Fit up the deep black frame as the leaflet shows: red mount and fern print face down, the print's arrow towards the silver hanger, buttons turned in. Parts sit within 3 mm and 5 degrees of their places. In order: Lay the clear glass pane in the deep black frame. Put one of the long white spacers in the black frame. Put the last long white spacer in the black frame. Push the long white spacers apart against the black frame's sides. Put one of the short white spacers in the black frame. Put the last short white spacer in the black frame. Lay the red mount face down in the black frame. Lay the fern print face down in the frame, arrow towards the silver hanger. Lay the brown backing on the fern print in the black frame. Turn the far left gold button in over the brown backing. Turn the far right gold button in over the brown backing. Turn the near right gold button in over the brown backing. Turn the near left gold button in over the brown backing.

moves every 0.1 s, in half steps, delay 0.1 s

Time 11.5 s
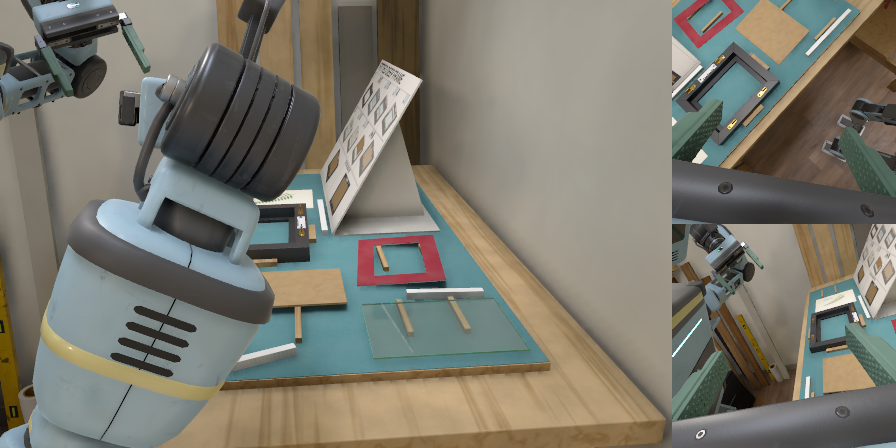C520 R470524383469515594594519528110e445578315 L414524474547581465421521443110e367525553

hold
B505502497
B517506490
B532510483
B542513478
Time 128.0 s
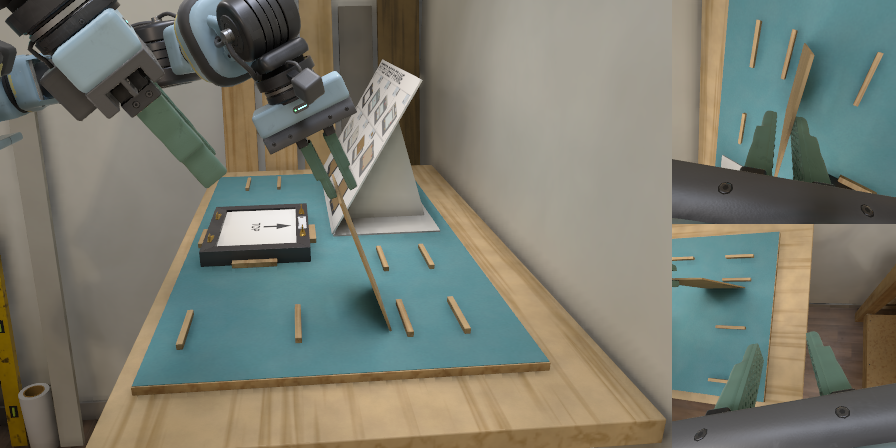C520 R475530360552582523534505406042e407513287 L502552420539592503408539491016e434515479

L507512502499500514500
L501514501499500511500
L499510501
L496504501498500504500
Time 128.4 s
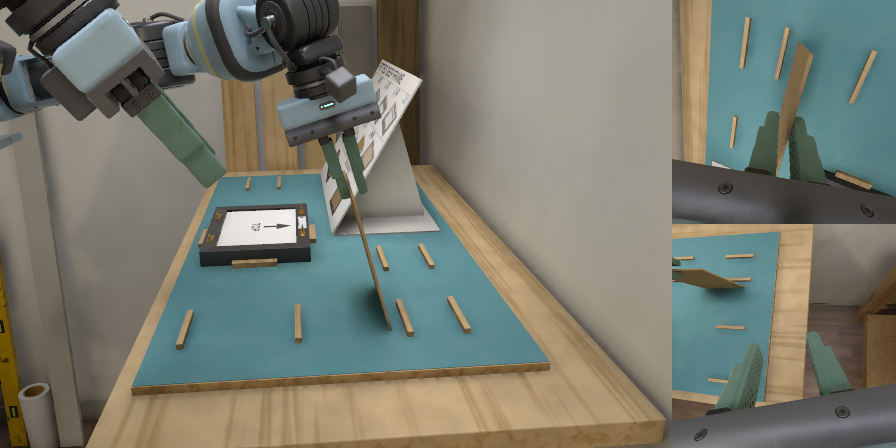C520 R475530360552582523534505406042e407513287 L504553420527596502404527491012e434516471

L497502500500500503500
L500500500
hold
L500500500500500500488
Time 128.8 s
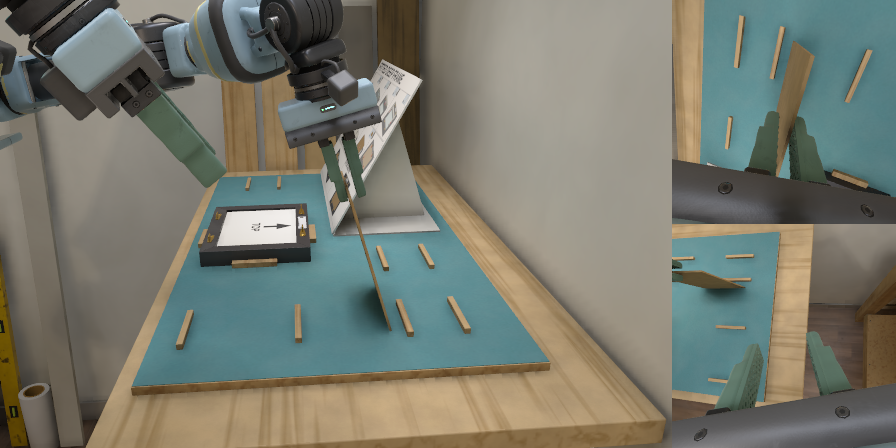C520 R475530360552582523534505406042e407513287 L504554420525597502404525491012e434516470

hold
hold
hold
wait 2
L492486518500514497500
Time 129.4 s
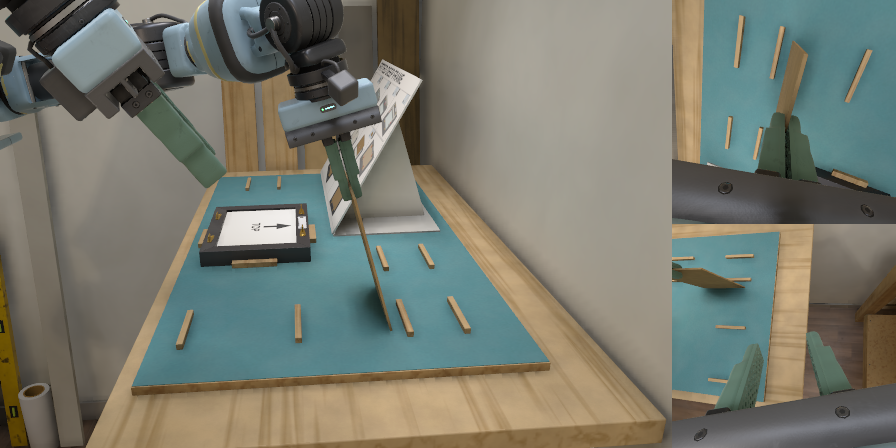C520 R475530360552582523534505406042e407513287 L504554420525597502404525491002e434516470

L482472540499532496500
L470466565496548493500
L459468580495558491500
L451474589495562491500
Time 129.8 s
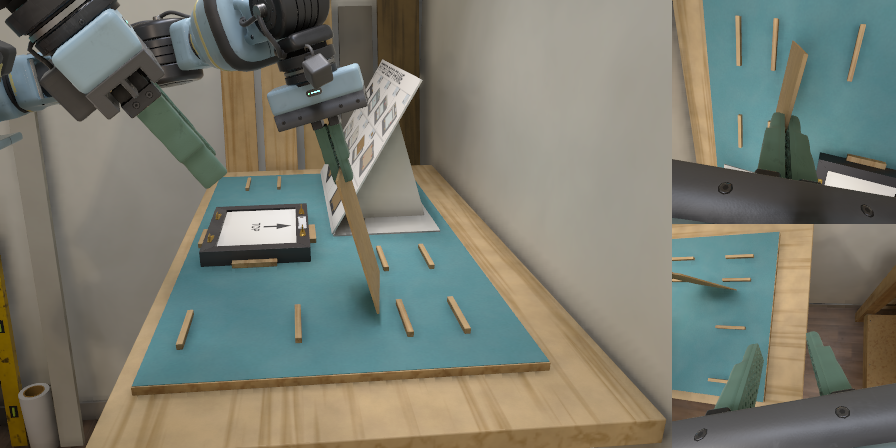C520 R475530360552582523534505406042e407513287 L500549428529596496405529511002e434515486

L448480592495564494500
L447486593493566495500
L445488595490566495500
L444490596490566495500
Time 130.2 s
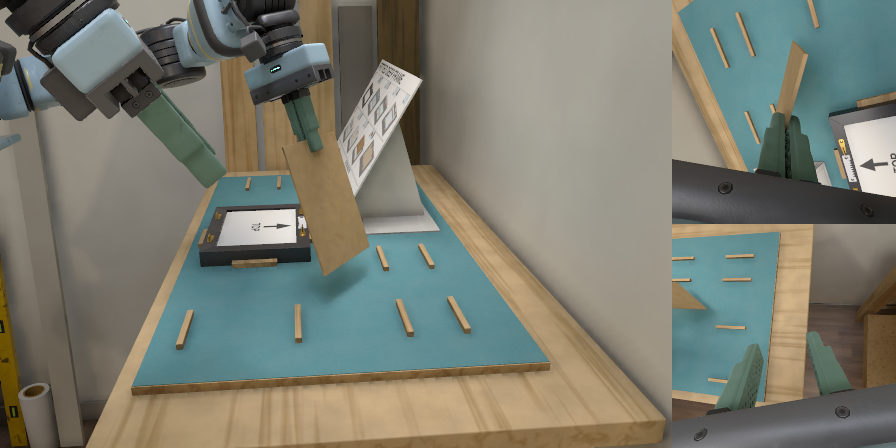C520 R475530360552582523534505406042e407513287 L490545447529593478422536551002e427519516

L444494596489566497500
L444496596489566499500
L444500593489564499500
L449502586490562501500
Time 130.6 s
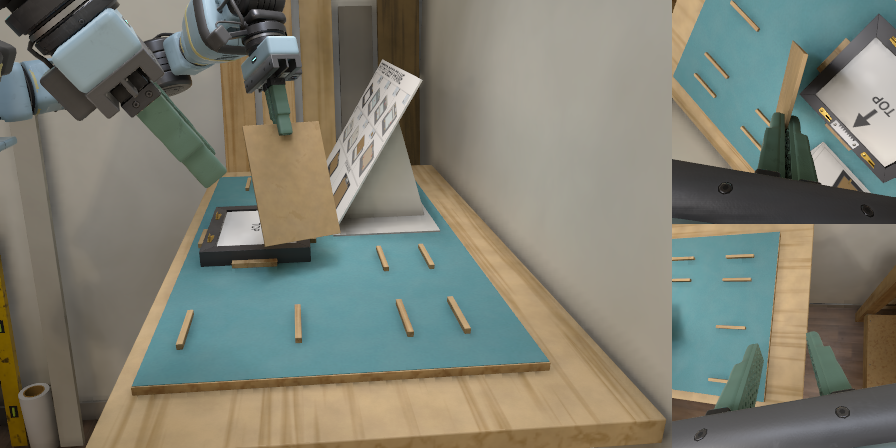C520 R475530360552582523534505406042e407513287 L478543468517590460455543578002e415526536

L453506577489556502500
L464508556491544502500
L477508534494530503500
L489504515499516501500
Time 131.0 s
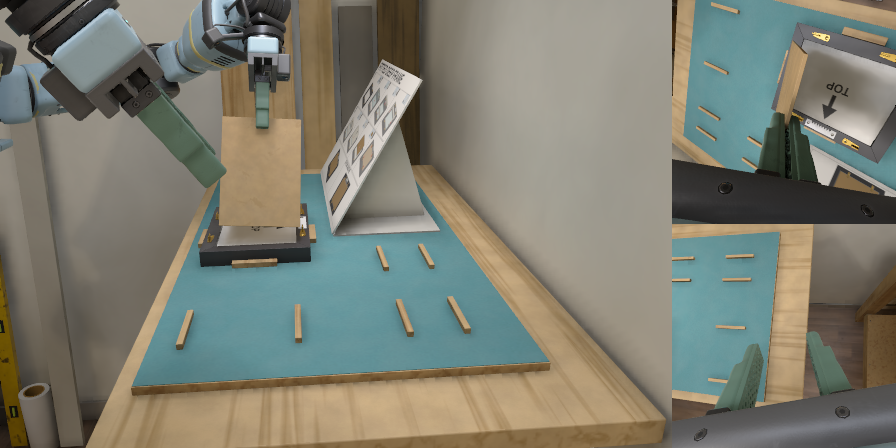C520 R475530360552582523534505406042e407513287 L468544484499587450489549586002e407530544

hold
hold
hold
L503502497500496500500
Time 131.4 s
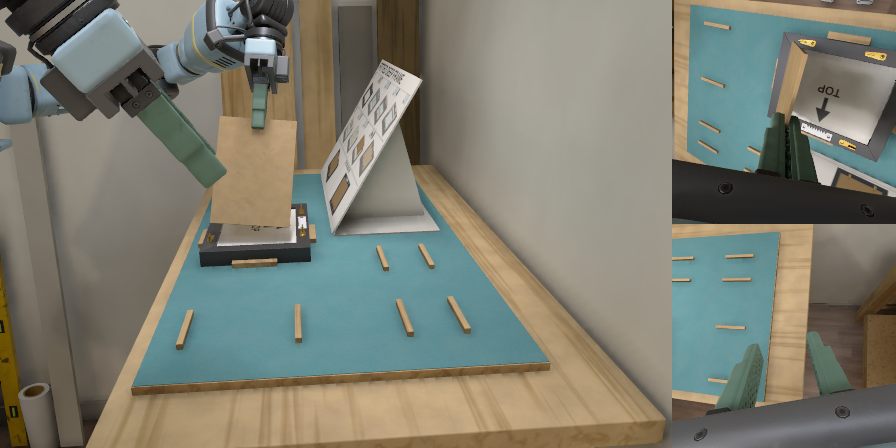C520 R475530360552582523534505406042e407513287 L467545486495586450495550586002e407531544

L504508496500494497500
L503518497
L501524499
L501526499
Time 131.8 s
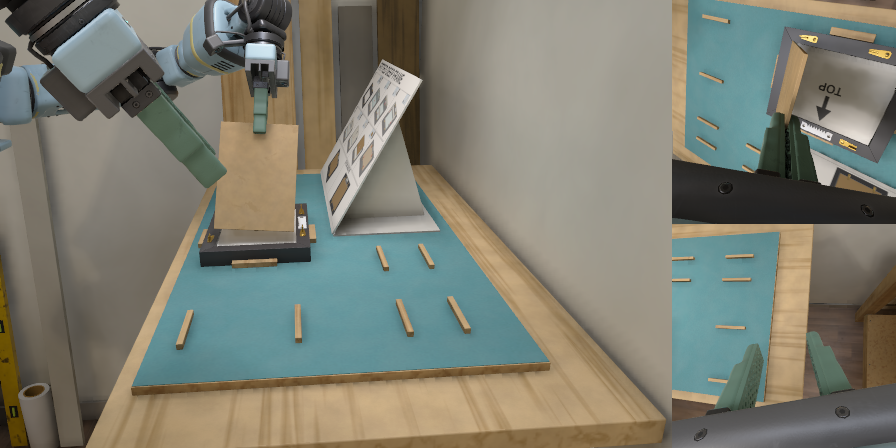C520 R475530360552582523534505406042e407513287 L468547486497586450493550586002e406531545

L504520496
L504512496500498500500
L503506495500498497500
L496502496500498494500
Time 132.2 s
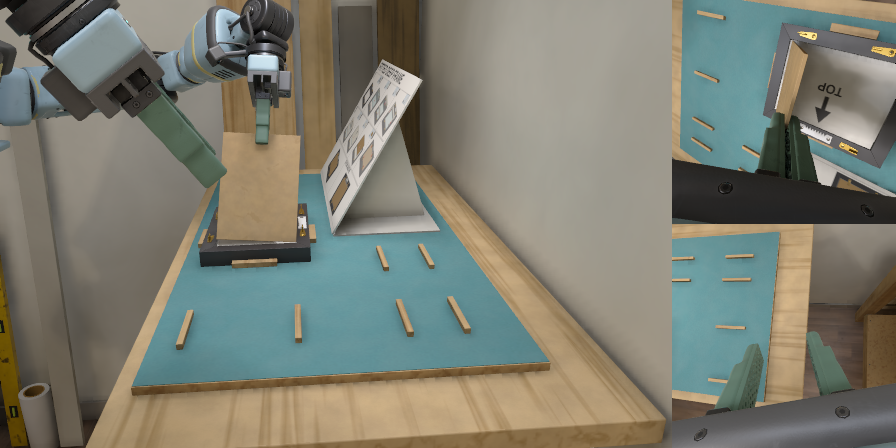C520 R475530360552582523534505406042e407513287 L468551485497586450492550586002e406533545

L493502495500496492500
L492502497500494492500e479498516
L492502497499494493500e481496515
L495502494500496494500
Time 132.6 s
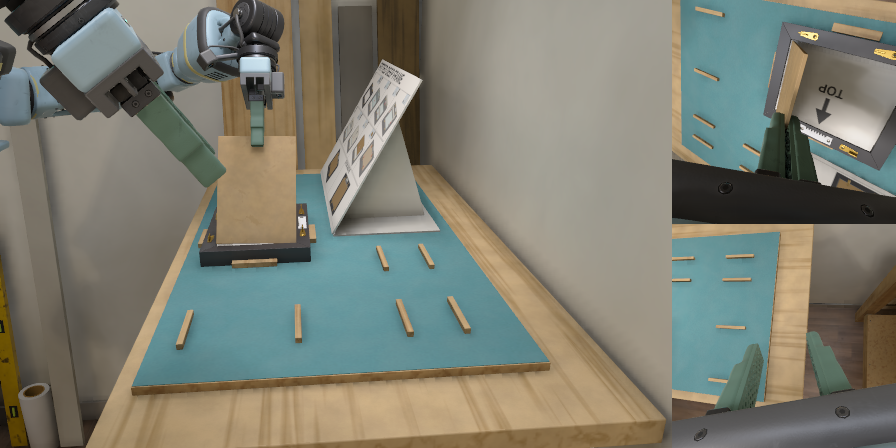C520 R475530360552582523534505406042e407513287 L467552484502587450492550586002e403534547

L496504493500498494510
L497502494500498497508
hold
hold
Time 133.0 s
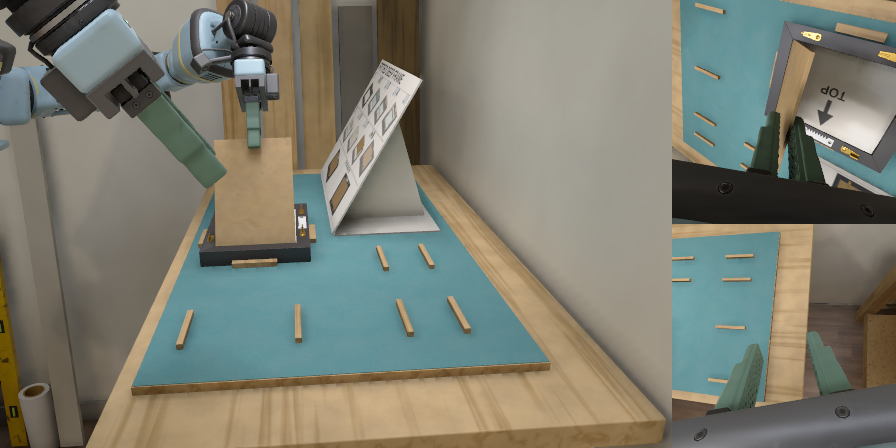C520 R475530360552582523534505406042e407513287 L466552483505587451492550586009e401534548

L500502503499500499509
L497510521500502500500
L495520539500502503512
L495532548
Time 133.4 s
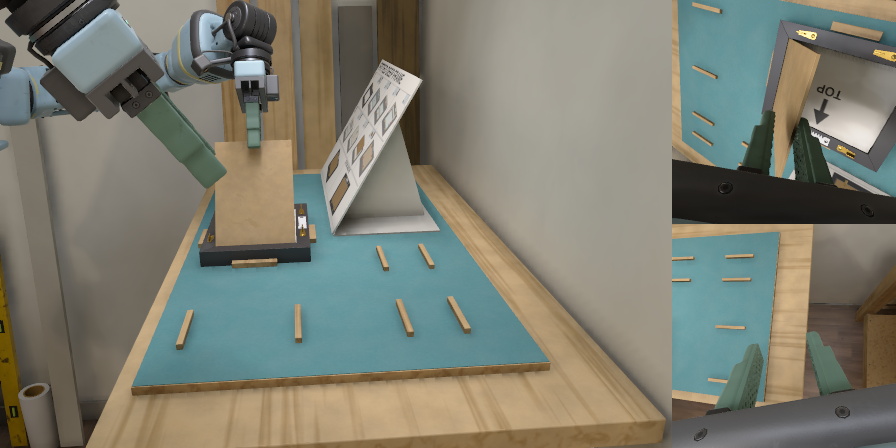C520 R475530360552582523534505406042e407513287 L465553486505587450493550586025e400534549

L493542549
L493548546
L496552541
L497556535506502500500
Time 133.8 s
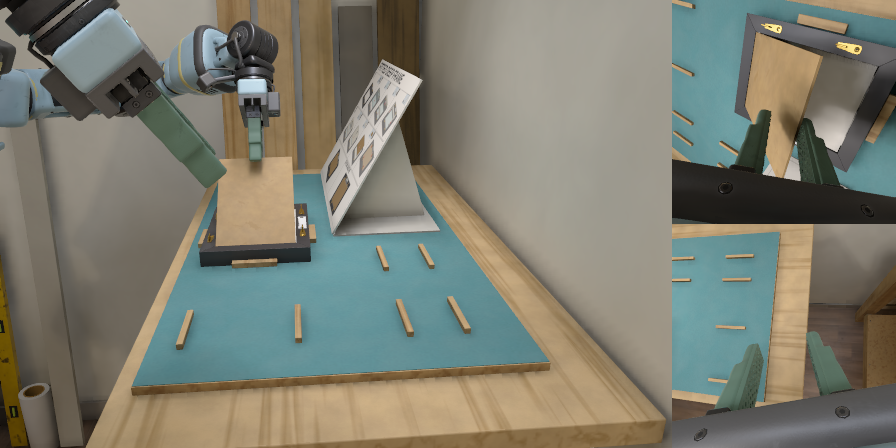C520 R475530360552582523534505406042e407513287 L464563496505586450492550586026e394537553

L496556528510502502500
L496552522510500502500
L498548515511498501500
L499542511511500501500
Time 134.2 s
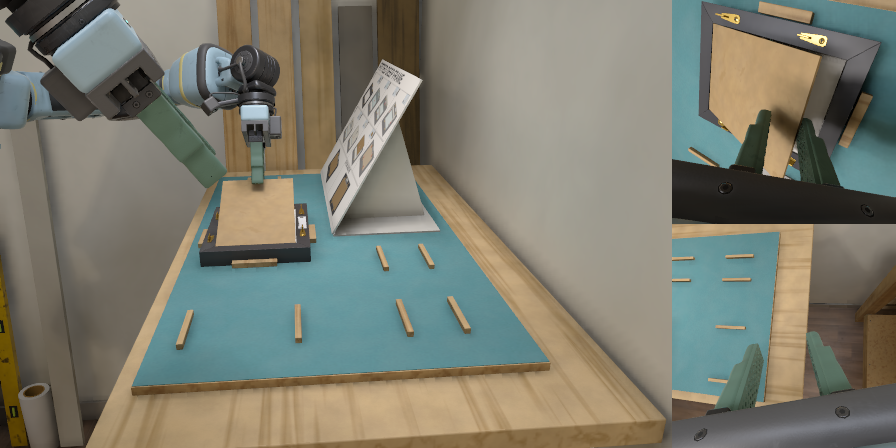C520 R475530360552582523534505406042e407513287 L464574502504589455492545589026e391540554

L498536507508500500500
L500530506507500502500
L500524506506500500500
L498516507
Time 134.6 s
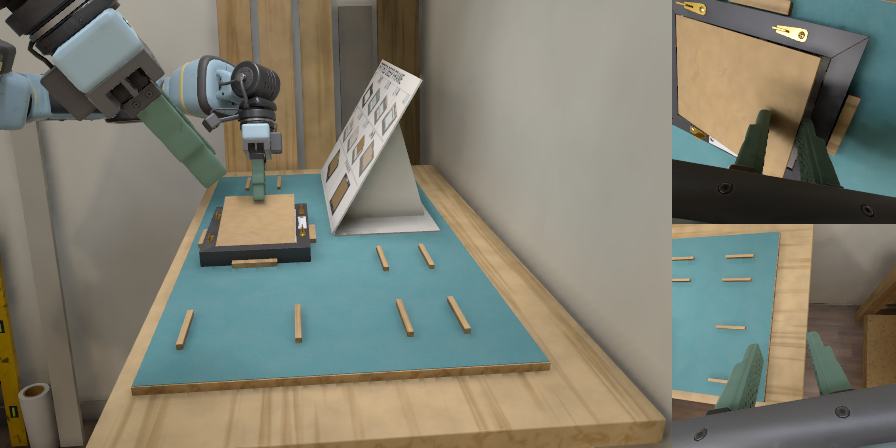C520 R475530360552582523534505406042e407513287 L464582503503592461492539592026e391542554

L498508510503500500500
L498500510
L500490508
L499472511e498482504
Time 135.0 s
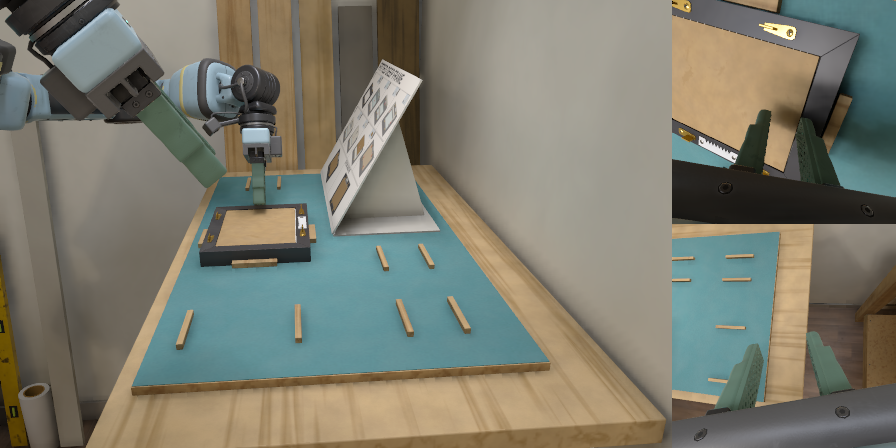C520 R475530360552582523534505406042e407512287 L463583505503593463492538592026e390542554

L499454514
L499450514
L499458511
L500476506
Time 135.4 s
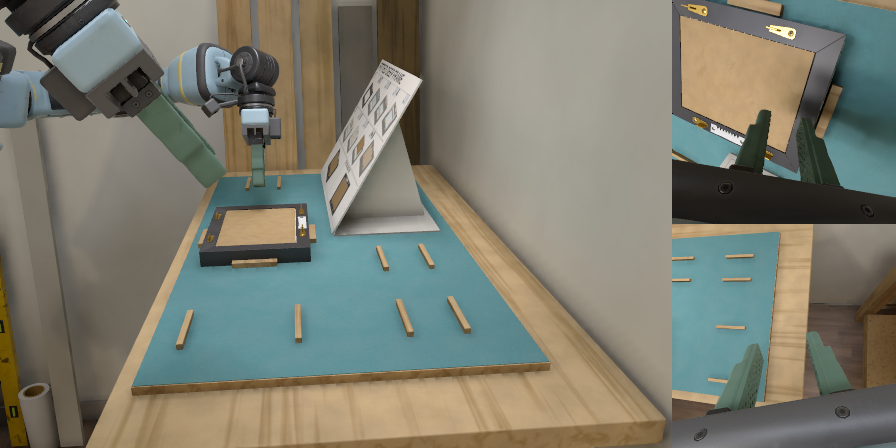C520 R475530360552582523534505406042e407513287 L463574508503593463492537592026e390539555

hold
hold
hold
L506494500503486506500
L511486498508472512500
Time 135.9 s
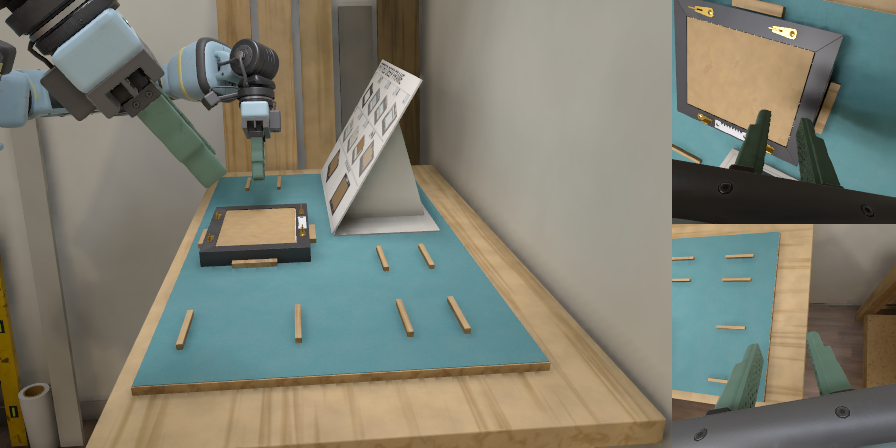C520 R475530360552582523534505406042e407513287 L463572508503593463492537592026e390538555

L519484497511458515500
L524486494513448518500
L526492493515442519500
L526496493513442518493
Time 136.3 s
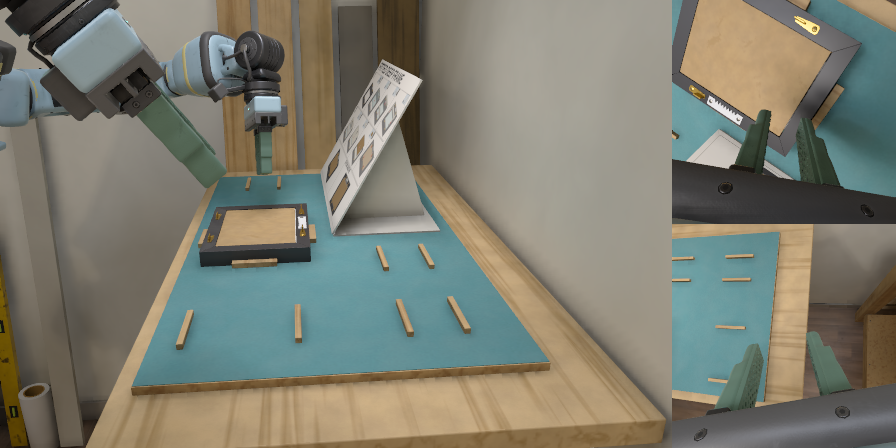C520 R475530360552582523534505406042e407513287 L467569508503595470462529588026e395536552

L527502494513442515500
L529504493515440514500
L529508493516440512500
L527508494515440511500e528490477
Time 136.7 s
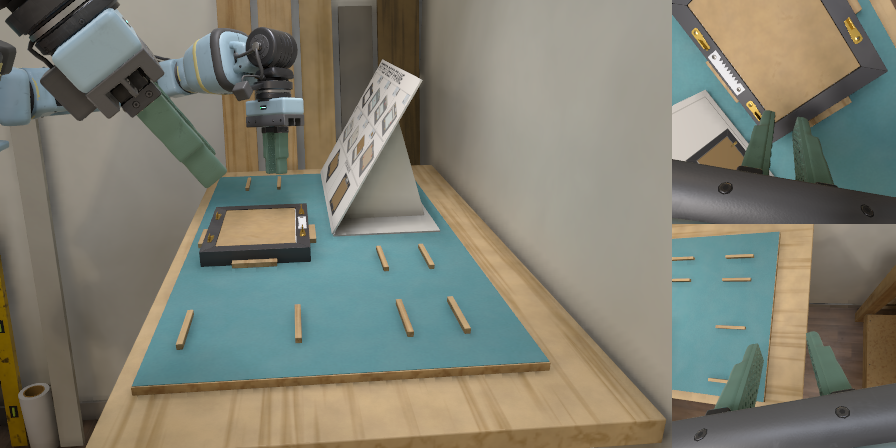C520 R475530360552582523534505406042e407513287 L473569506501598481425514565019e403535547

L527512494515438508500e528488477
L527514494515438505500
L524518494515442505500
L521520497514448504500
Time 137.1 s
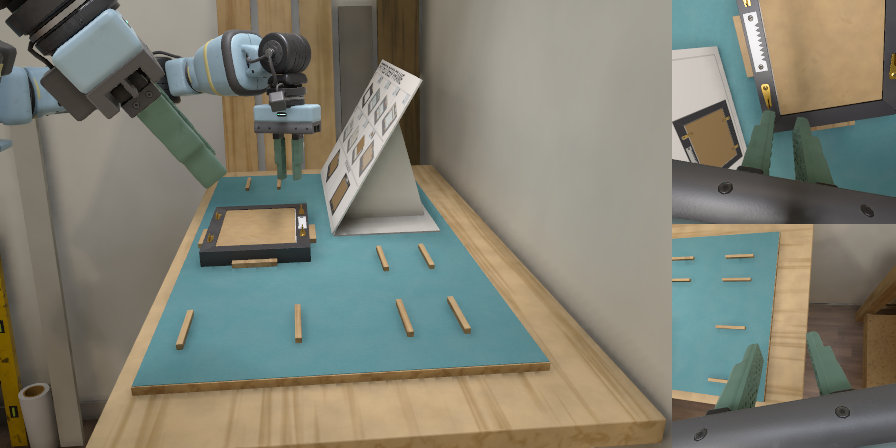C520 R475530360552582523534505406042e407513287 L478572505501600492403503526019e409533542

L516520497510460502500
L509516498506474500500
L504508499503486500500
hold
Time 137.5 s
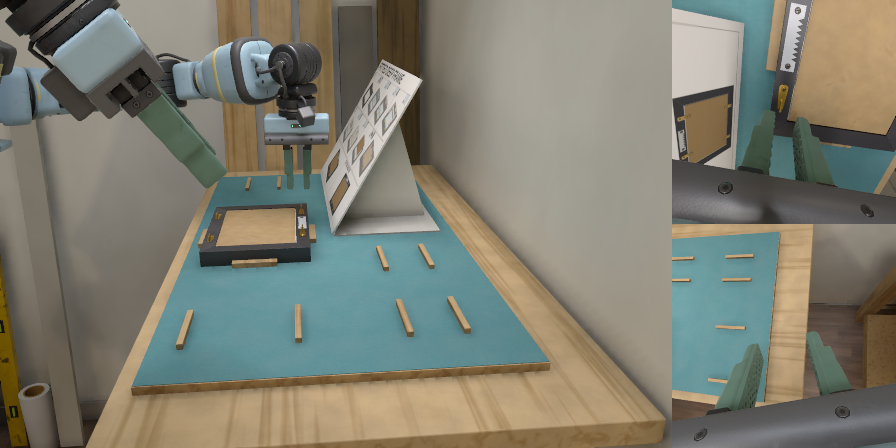C520 R475530360552582523534505406042e407513287 L482576504500600500400500496019e413533538

L500500500
hold
L500504500
L501520499500498500500
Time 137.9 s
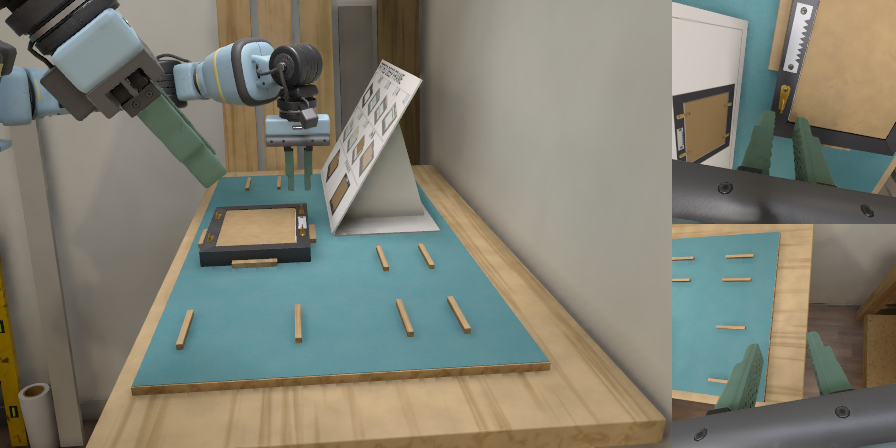C520 R475530360552582523534505406042e407513287 L482576504500600500400500493019e413534538

L503538497
L501544499500498500500
L501538501501500499481
L500522500
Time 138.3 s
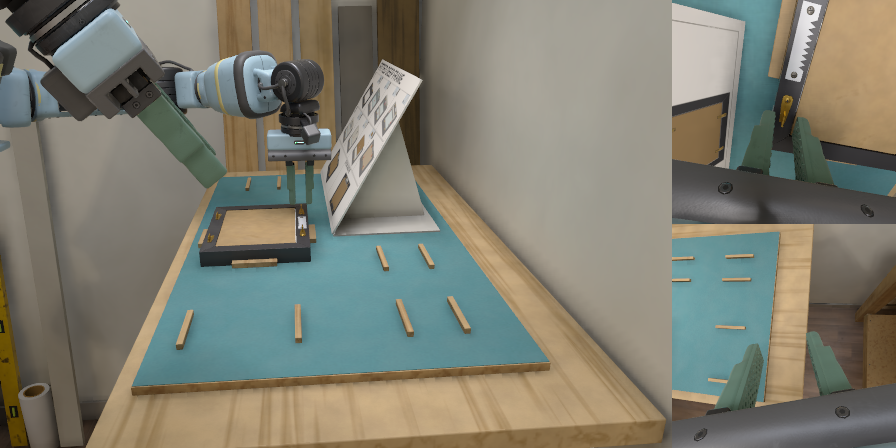C520 R475530360552582523534505406042e407513287 L483583504500600500400500492019e413536537

L500506500500500500500
hold
L500500500500498500500
L499500499500486500500
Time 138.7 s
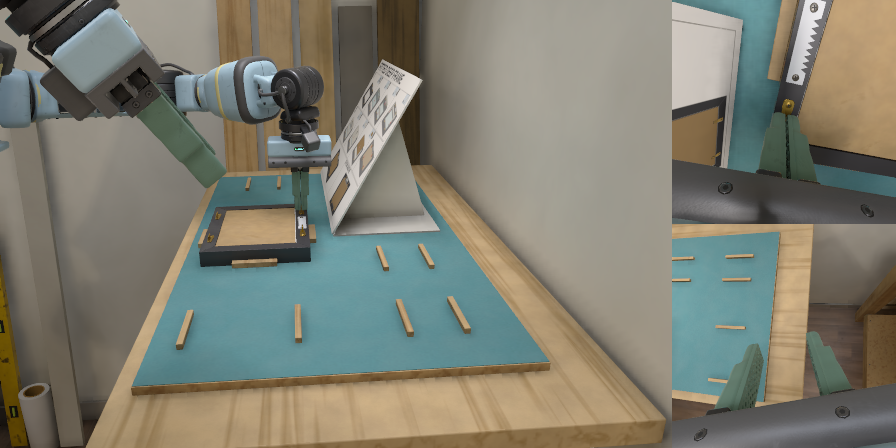C520 R475530360552582523534505406042e407513287 L483585504500600500400500492001e413538537

L496500498500470500500
L492500497500450500500
L490500495500434500500
L489500491500420500500
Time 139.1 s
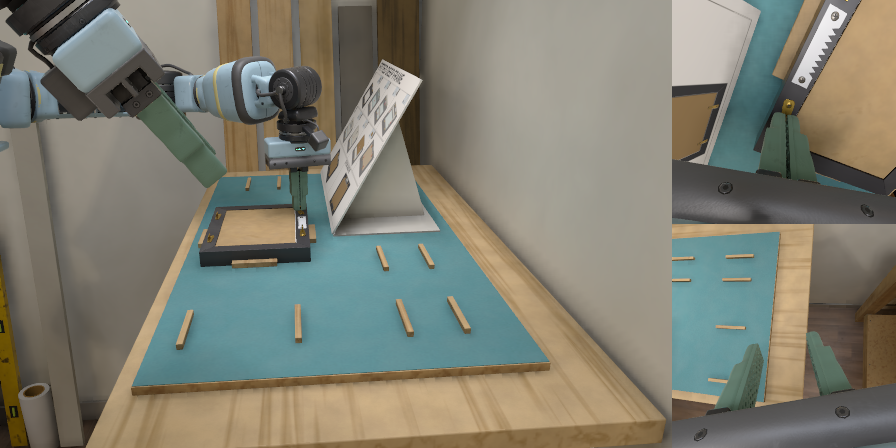C520 R475530360552582523534505406042e407513287 L482585504500600500406500465001e413538538

L489500491501410499500
L489500488501404499500
L491500487500404500500
L495500486500406500500
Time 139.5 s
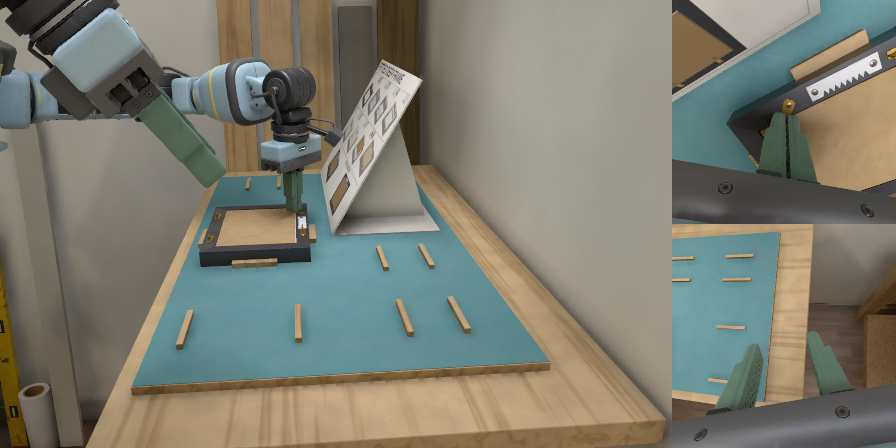C520 R475530360552582523534505406042e407513287 L479585502500600500447501415001e412539539

L498500486500410500500e504496496
L499500487501424499500e503496497
L499500490501438499500
L499500493500456500500
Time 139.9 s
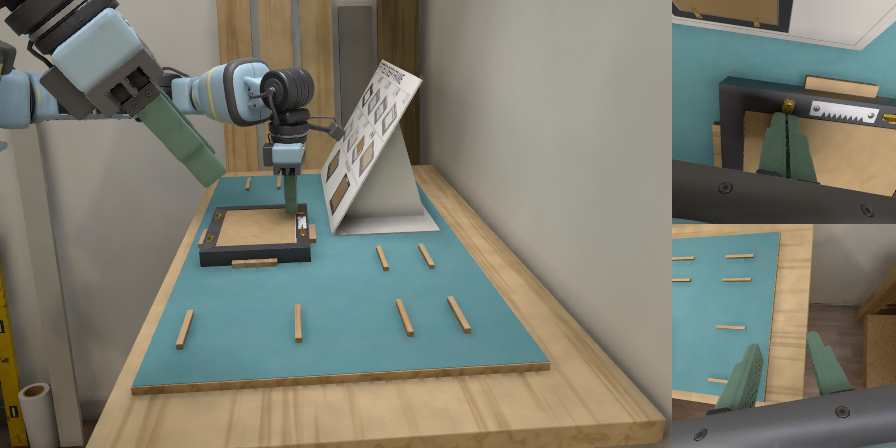C520 R475530360552582523534505406042e407513287 L479585499500600501504501400001e412539538

L499500496499472499518
L500500494499486499500
hold
hold
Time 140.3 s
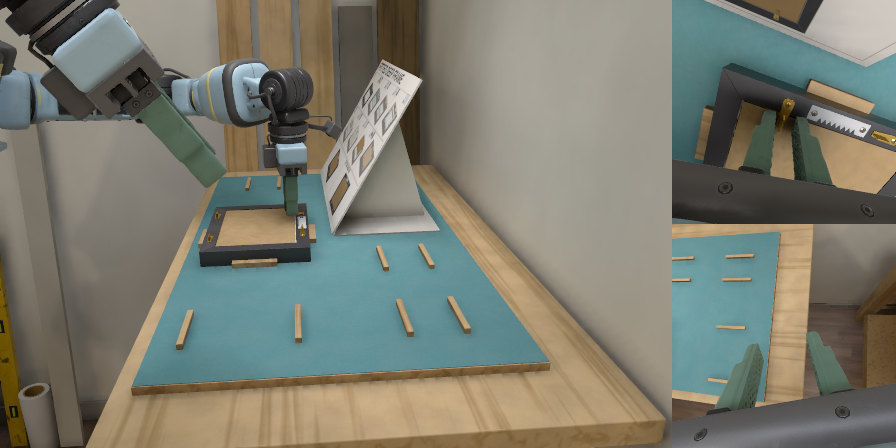C520 R475530360552582523534505406042e407513287 L478585498500600500521500402019e412540538

L501496501
L501480499500506500500
L503464492500520500500
L505472479500546500500
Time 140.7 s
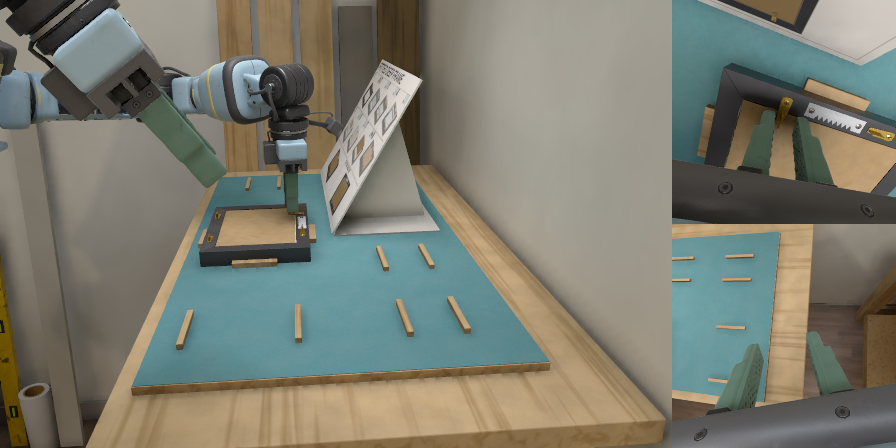C520 R475530360552582523534505406042e407513287 L479583498500600500518500402019e413539538

L509488468500570500500
L512500460500590503500
L514500455499600501500
L514500455499602501500
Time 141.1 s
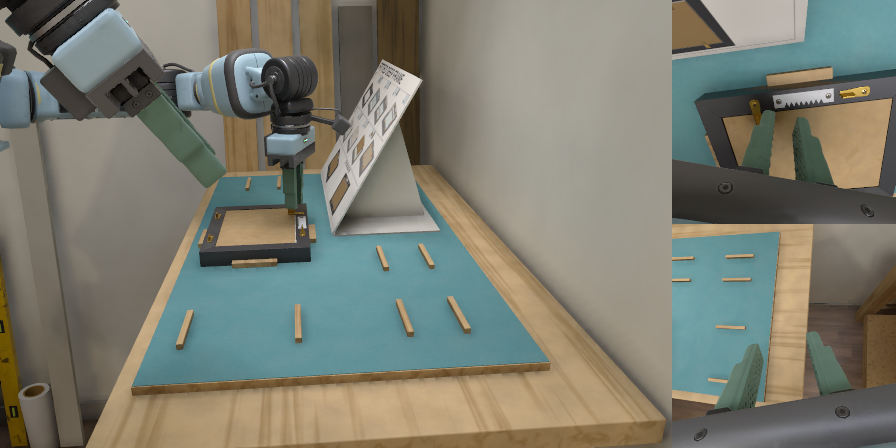C520 R475530360552582523534505406042e407513287 L481580491500600500464500407019e416537534

L514500455500602500500
L514500455500600500500
L514500458499594501500
L512504465499578501500
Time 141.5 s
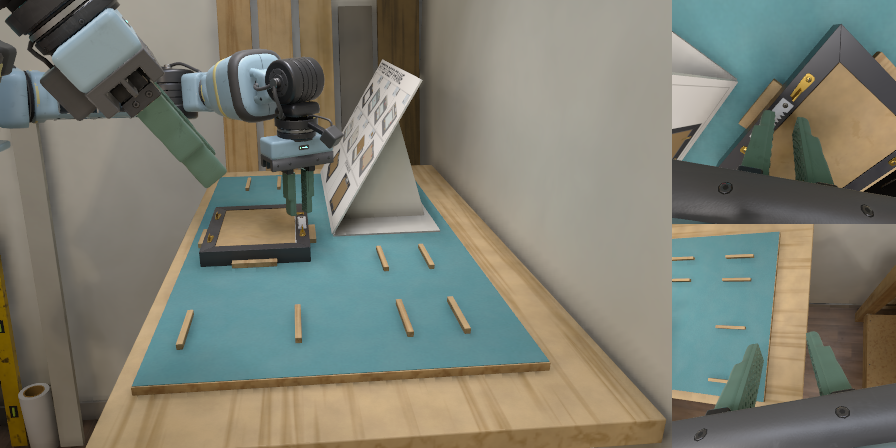C520 R475530360552582523534505406042e407513287 L483580481500600501410500456019e421537527

L509508474499560501500
L504522486500534500500
L500532494499512499481
L499526499
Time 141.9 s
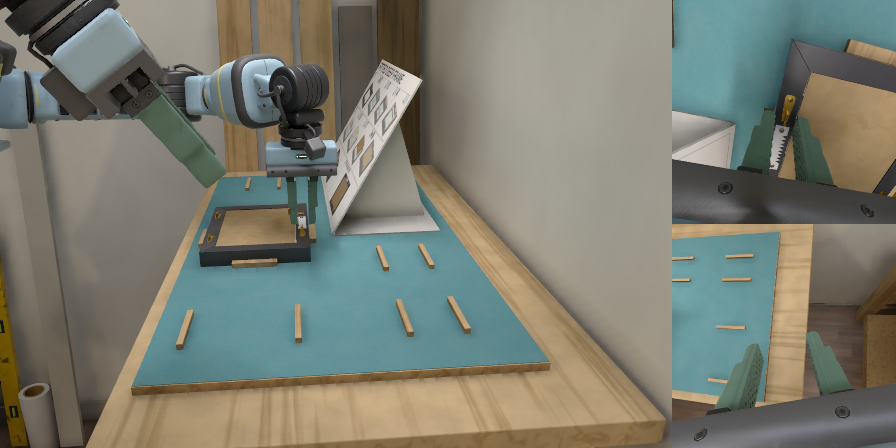C520 R475530360552582523534505406042e407513287 L485583476500600500400500491019e424537523

L499508501500500500500
L501500501
L501500501500498500500
L500500500500486500500
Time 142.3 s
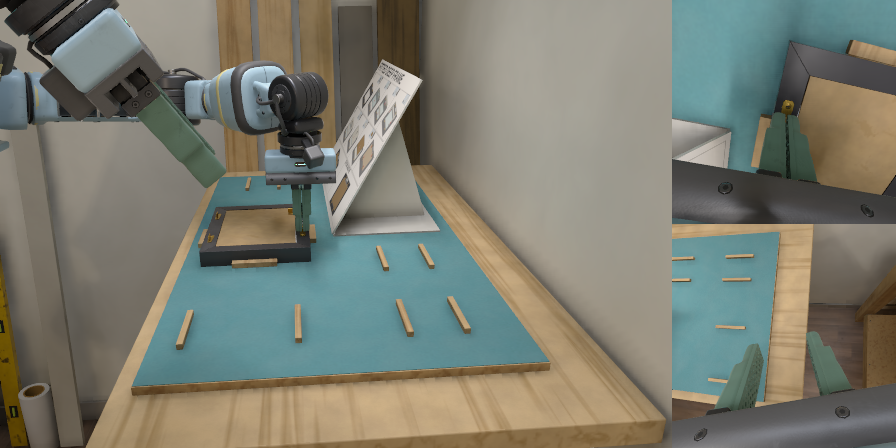C520 R475530360552582523534505406042e407513287 L485585476500600500400500492001e423539523

L497500500500470500500
L495500497501450499500
L492500497501434499500
L490500492501418499500
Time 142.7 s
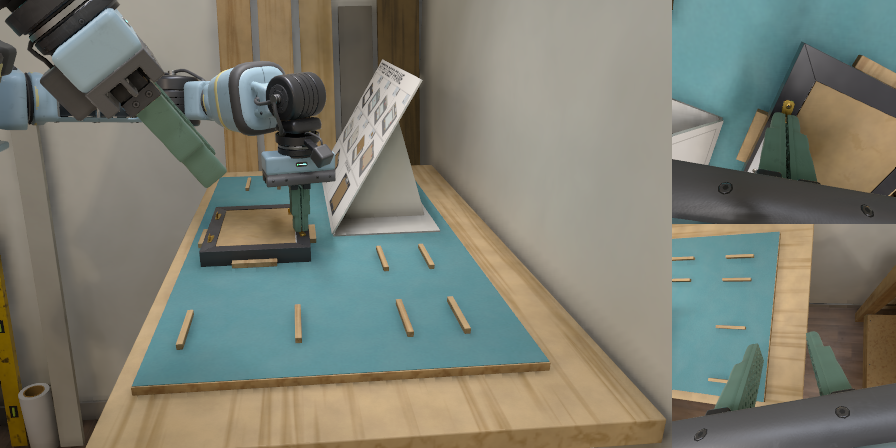C520 R475530360552582523534505406042e407513287 L484585476500600500406500466001e423539524

L489500491500408500500
L491500490500406500500
L491500487501406499500e501498499
L495500486501406499500e502500496
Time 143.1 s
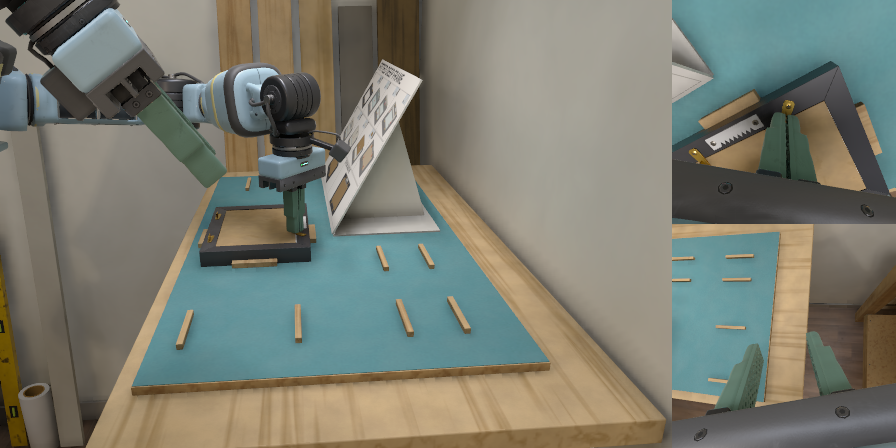C520 R475530360552582523534505406042e407513287 L481585474500600500447500415001e423541524

L498500486500410500500
L499500487499422499500
L499500490501438499500
L500500492500456500500
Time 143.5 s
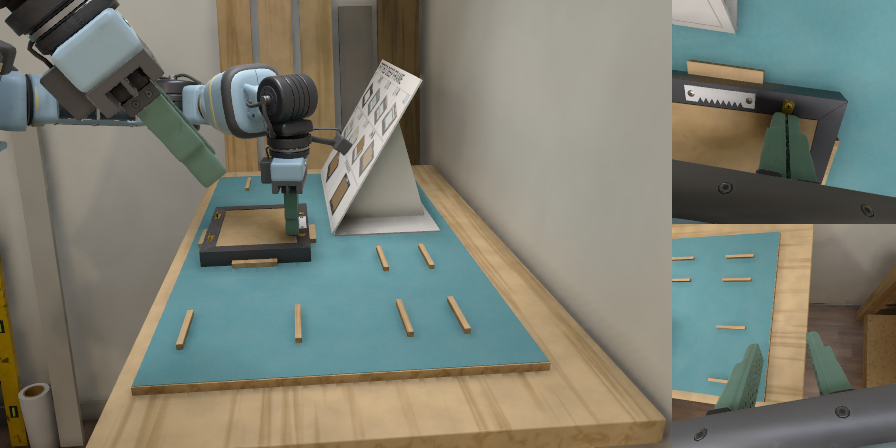C520 R475530360552582523534505406042e407513287 L481585472500600500504500400001e423541523

L500500494500472500518
L500500494499486499500
hold
hold
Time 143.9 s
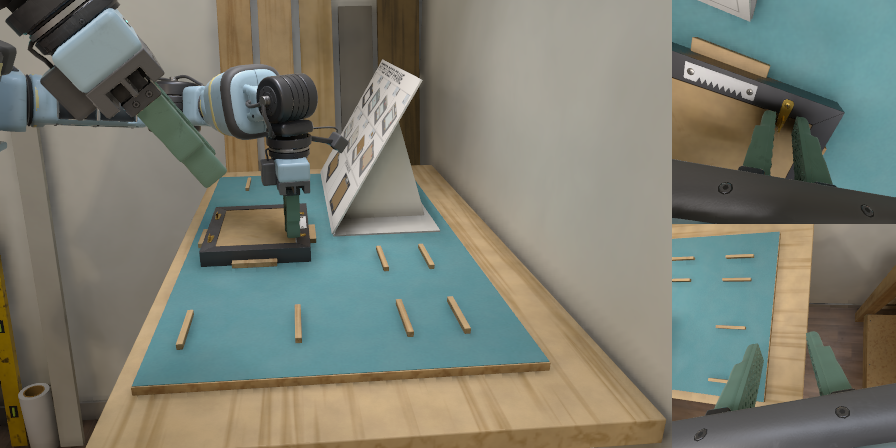C520 R475530360552582523534505406042e407513287 L481585471500600500521500402019e424542522

L499498501
L499488501
L500476500
L501474499
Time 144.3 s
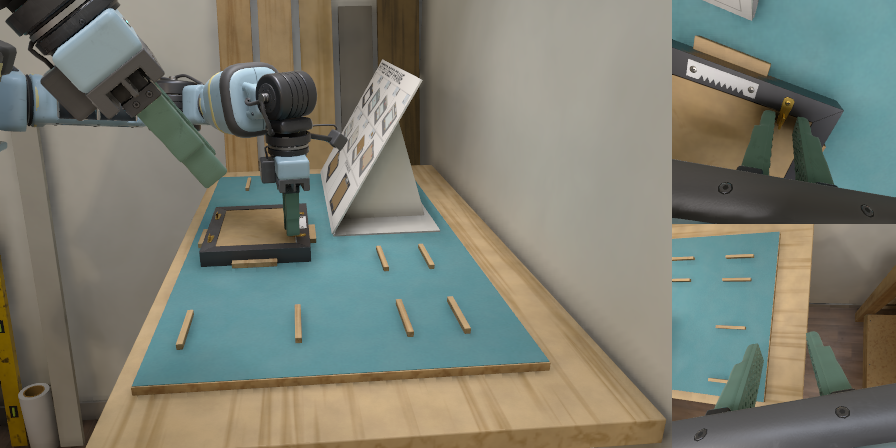C520 R475530360552582523534505406042e407513287 L481583471500600500522500402019e424541522

L500480500
hold
L501496501
hold
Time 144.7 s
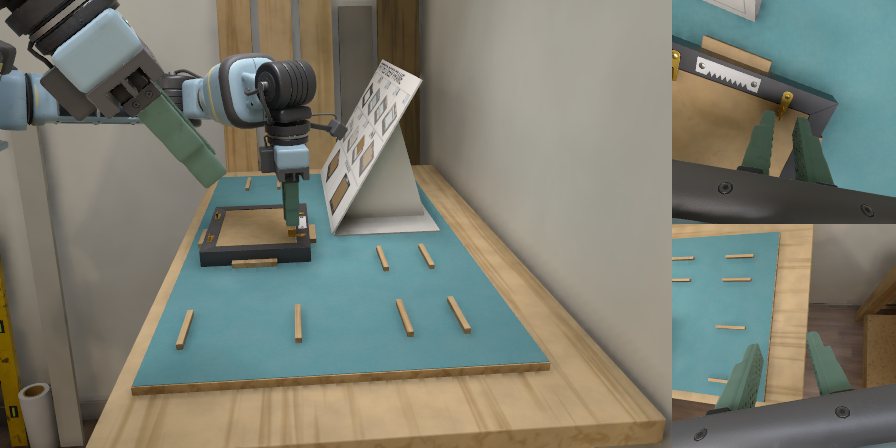C520 R475530360552582523534505406042e407513287 L481580471500600500522500402019e424539522

hold
L490500498500514500500
L478500496500530500500
L465502494500550500500
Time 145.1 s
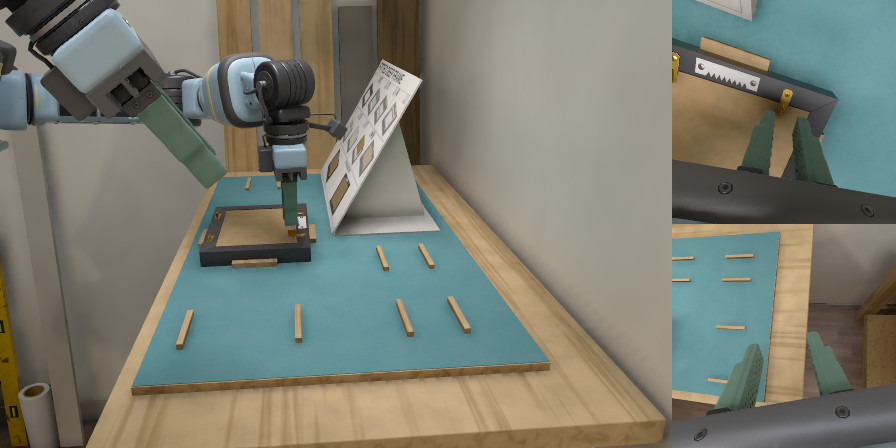C520 R475530360552582523534505406042e407513287 L479580471500600500515500401019e424539523

L454502493499568501500
L444500491500584503500
L438498491500596503500
L434500489499600501500
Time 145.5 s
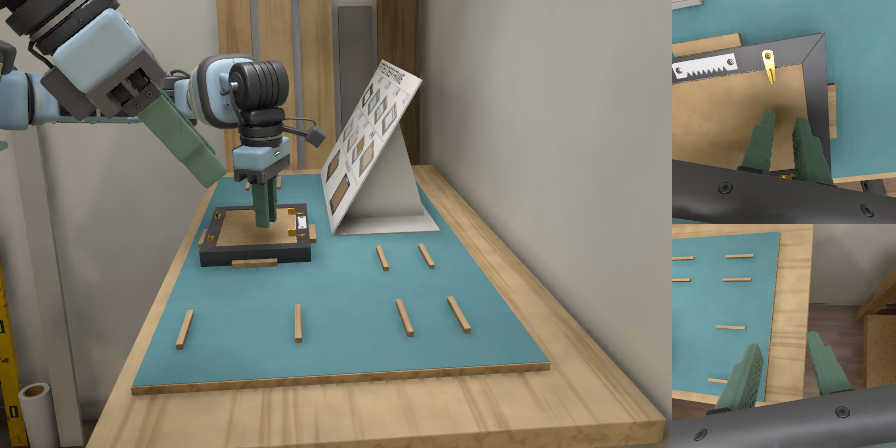C520 R475530360552582523534505406042e407513287 L469580469500600500462500408019e421540527

L433500491499600501500
L435500491499598501500
L440500492500592503500
L449504492500576503500
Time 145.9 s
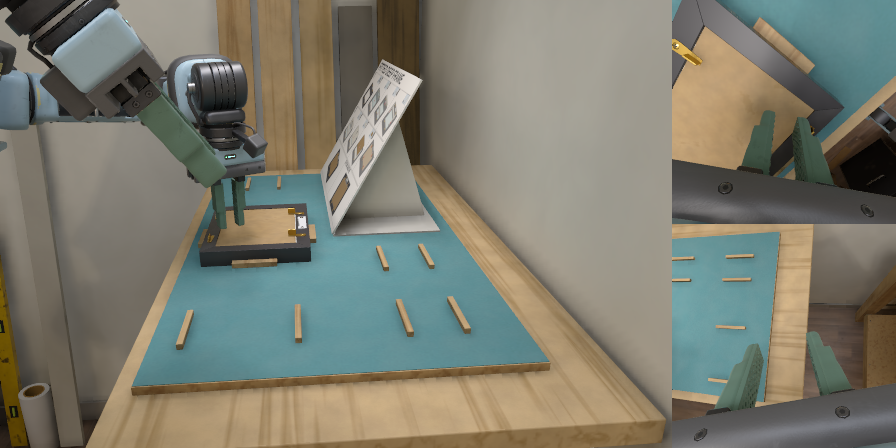C520 R475530360552582523534505406042e407513287 L455580467500600500410500457019e417540533

L462510494499558501500e491498511
L479522497500532500500
L493530498500512500481
L499524499
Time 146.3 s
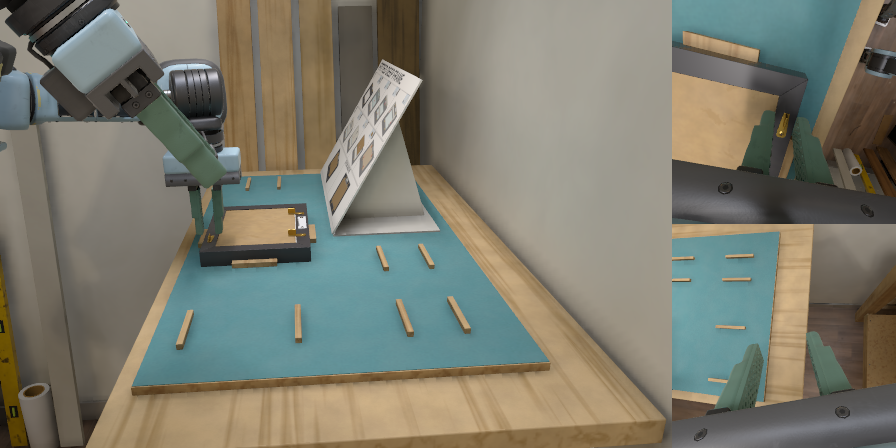C520 R475530360552582523534505406042e407513287 L448583466501600500400501492019e415541535

hold
hold
L504500502500496500500
L504500502500486500500
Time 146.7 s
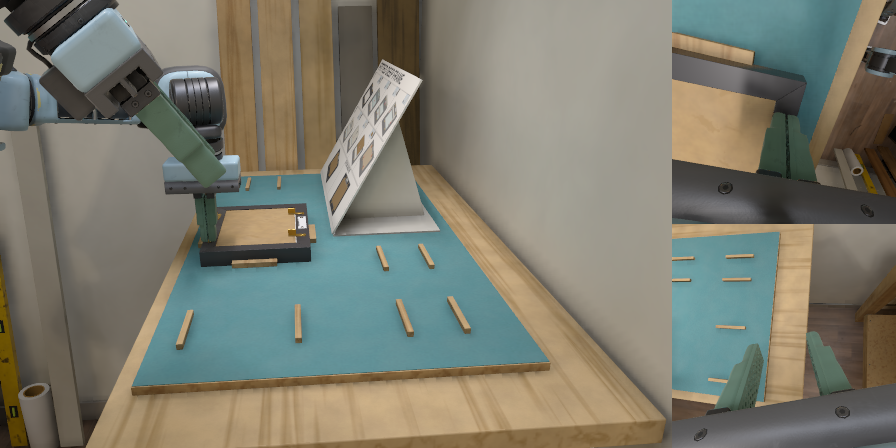C520 R475530360552582523534505406042e407513287 L447585466500600500400500492001e414542535

L508500503500470500500
L511500503501450499500
L512500505501432499500
L512500508501418499500
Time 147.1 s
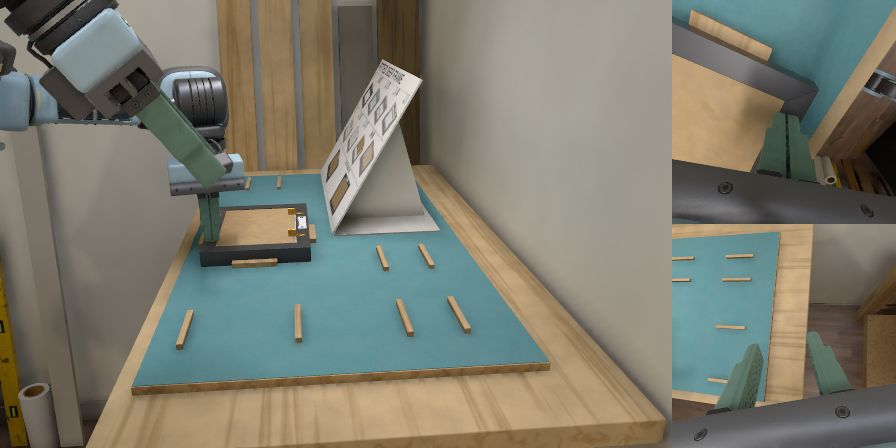C520 R475530360552582523534505406042e407513287 L449585467500600500406500466001e414543535

L512500511501410499500
L511500512501406499500
L509500513501404499500
L504500513501406499500e494498505
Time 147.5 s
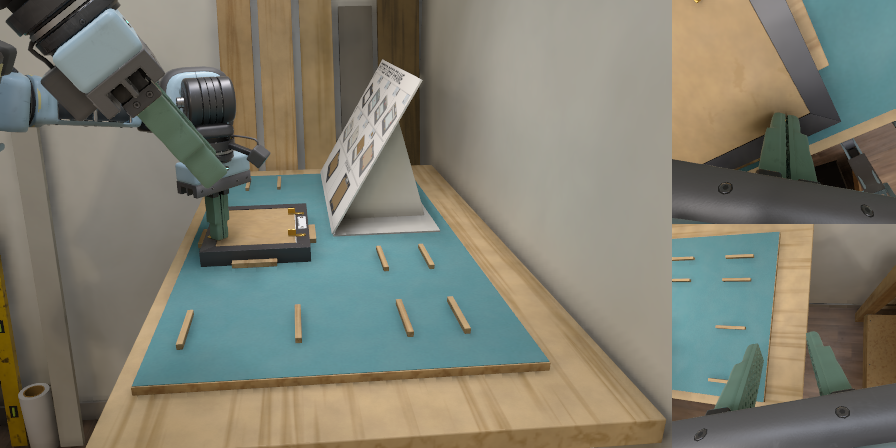C520 R475530360552582523534505406042e407513287 L452585469500600500447500415001e414544535

L502500511501410499500
L500500508501424499500
L500500506501438499500
L499500501500456500500
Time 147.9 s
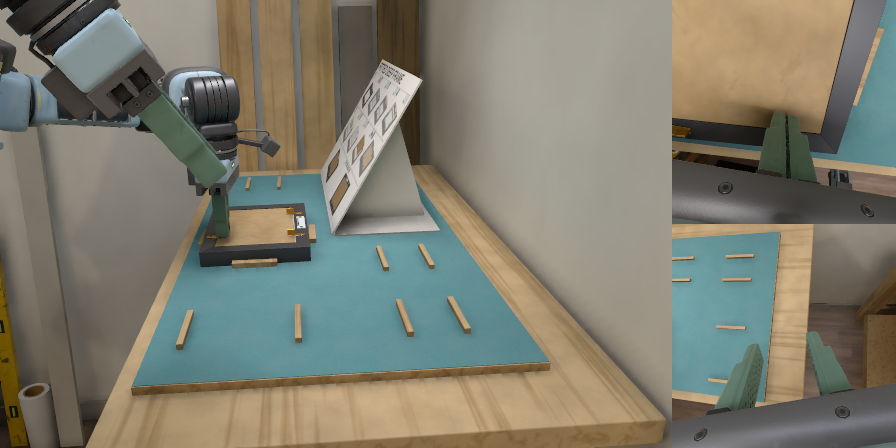C520 R475530360552582523534505406042e407512287 L452585472500600500504500400001e413544536

L499500499499472499518
hold
L500500500500494500500
hold
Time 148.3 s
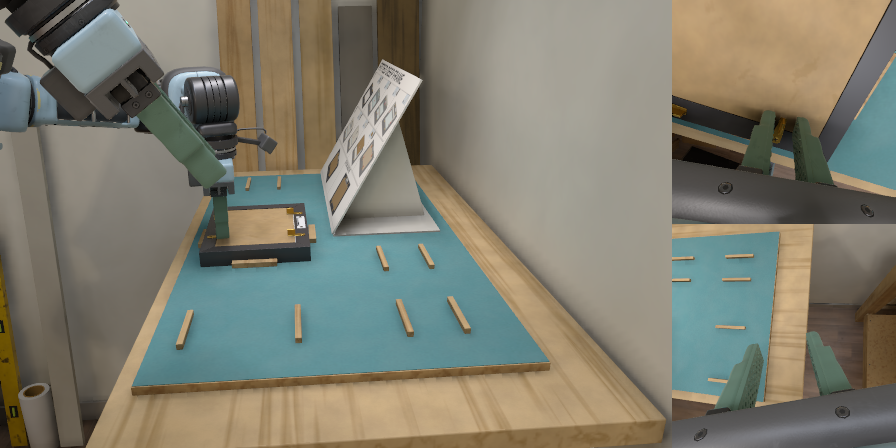C520 R475530360552582523534505406042e407513287 L452585472500600500521500402019e412545537

L500496500500500500500
L500480503500508500500
L498464507500520500500e501466507
L495470521500546500500e489458521
